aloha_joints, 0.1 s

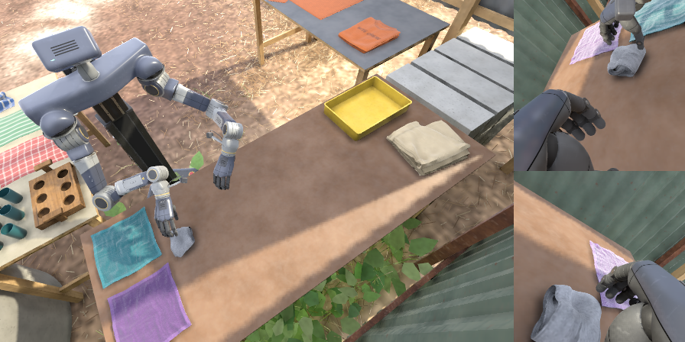R joints 19 36 -63 95 -23 -98 72, 549 -140 895, 26 -18 -95, 78 -54 31, 74, tips 15 2 125, 21 91 126, 4 92 125, -13 92 122, -27 91 109. L joints 34 59 -50 73 77 -84 -47, 568 138 954, 3 -9 -100, -35 93 -9, 49, tips 15 -15 124, 21 -79 125, 4 -79 126, -13 -79 122, -28 -81 109. Torso joints 572. Base. Camera 1164 -117 1959, -43 32 -84, 70 70 -9
[0.598, 1.025, -0.869, 1.272, 1.343, -1.464, -0.821, 0.51, 0.015, -0.015, 0.124, 0.021, -0.079, 0.125, 0.004, -0.079, 0.126, -0.013, -0.079, 0.122, -0.028, -0.081, 0.109, 0.323, 0.620, -1.100, 1.655, -0.393, -1.709, 1.258, 0.77, 0.015, 0.002, 0.125, 0.021, 0.091, 0.126, 0.004, 0.092, 0.125, -0.013, 0.092, 0.122, -0.027, 0.091, 0.109, 0.572, 0.000, 0.000, 0.000]

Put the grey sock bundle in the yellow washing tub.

[0.598, 1.025, -0.869, 1.272, 1.343, -1.464, -0.821, 0.52, 0.015, -0.015, 0.124, 0.021, -0.079, 0.126, 0.004, -0.079, 0.126, -0.013, -0.079, 0.122, -0.028, -0.082, 0.109, 0.323, 0.601, -1.112, 1.639, -0.413, -1.686, 1.276, 0.68, 0.015, 0.012, 0.125, 0.021, 0.087, 0.126, 0.004, 0.089, 0.125, -0.013, 0.088, 0.122, -0.027, 0.089, 0.109, 0.572, 0.000, 0.000, 0.000]
